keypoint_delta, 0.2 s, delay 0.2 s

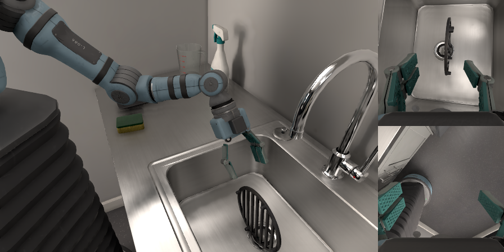R -151 299 -186, 0 100 0, -36 0 -93, 120. L 129 459 430, 35 84 -42, -87 13 -47, 79. Camera 686, -3 60 80, 100 5 0

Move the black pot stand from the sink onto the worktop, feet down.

R500500500502500504499500496 L508552482539495523466504484
